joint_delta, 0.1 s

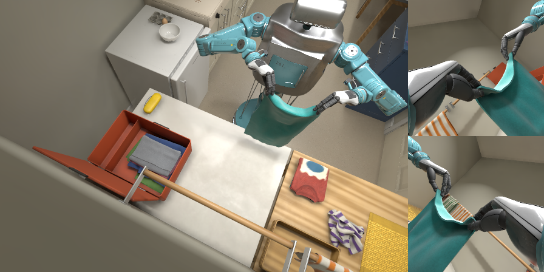R joints 90 42 -51 117 59 -48 35, 517 -40 508, 51 54 -67, 46 49 74, 0, tips 20 45 125, 21 59 126, 5 49 125. L joints 79 60 -37 119 80 -44 17, 511 162 507, 54 -51 -67, -48 46 -75, 0, tips 16 -40 125, 22 -50 126, 3 -49 124. Torso joints 317. Base. Camera 1129 -52 1278, -38 -17 -91, -44 90 2

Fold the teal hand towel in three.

R500507502506509500497500t500533484i499478490m500492496 L501501501502508498497500t503468485i497520490m501509495 B500500500
